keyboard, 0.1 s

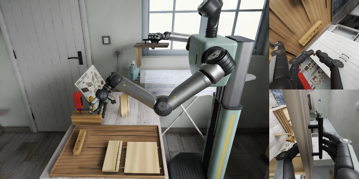R 130 267 1445, -31 1 -95, -2 -100 -1, 47, tips 0 -35 145, 23 30 146, 0 30 146, -23 30 146. L -254 556 899, -56 71 -42, -39 -67 -63, 4, tips 0 13 144, 23 -90 139, 0 -8 147, -23 -90 139. Base. Camera 725, -1 42 91, 100 2 0

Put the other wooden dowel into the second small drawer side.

R> x15 L> d3 r2 w3 i3 q2 j2 x4
